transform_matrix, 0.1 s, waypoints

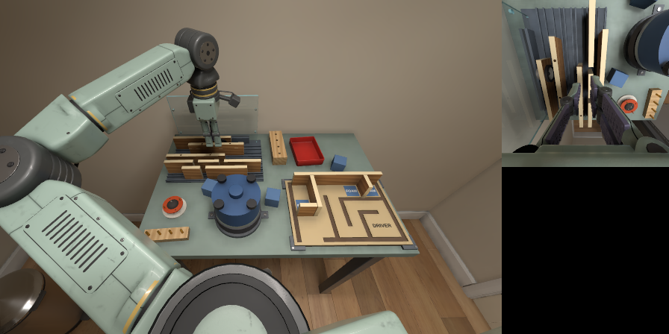R 707 -19 149, 0 -1 -100, -97 23 0, 16. Base. Head -14 49. Camera 232 -19 543, 64 -16 -75, -24 -97 0
matrix: -0.231 -0.973 0.000 0.707 -0.973 0.231 -0.006 -0.019 0.006 -0.001 -1.000 0.149; gripper: 0.016
base: 0.000 0.000 0.000
head: -0.240 0.850

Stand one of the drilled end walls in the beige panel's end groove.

matrix: -0.232 -0.973 0.003 0.734 -0.973 0.232 0.000 0.040 -0.001 -0.003 -1.000 0.126
head: -0.228 0.853
